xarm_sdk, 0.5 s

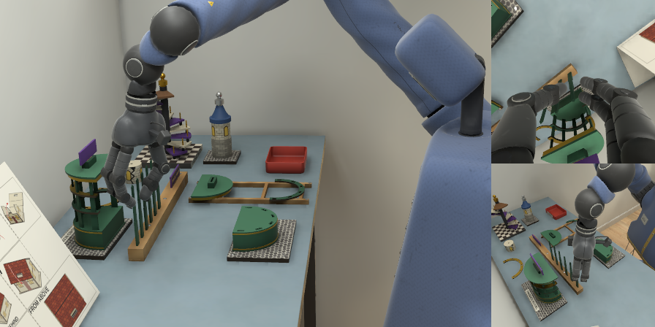R 636 263 944, 13 6 -99, 28 95 10, 21, tips 0 -22 176, 15 22 178, -15 22 178. Base. Camera -379 1403 1543, 52 -79 -34, -84 -54 -4
arm.set_servo_cartesian([635.7, 262.7, 944.2, 174.4, 6.1, 162.9])
arm.set_gripper_position(119)
arm.move_thumb(0.0, -22.4, 176.1)
arm.move_index(15.2, 21.5, 177.7)
arm.move_middle(-15.2, 21.5, 177.7)
base.move(0.0, 0.0, 0.0)

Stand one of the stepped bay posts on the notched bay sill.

arm.set_servo_cartesian([636.3, 263.9, 910.5, 174.3, 6.0, 163.0])
arm.set_gripper_position(99)
arm.move_thumb(0.0, -21.5, 177.2)
arm.move_index(15.2, 19.8, 178.5)
arm.move_middle(-15.2, 19.8, 178.5)
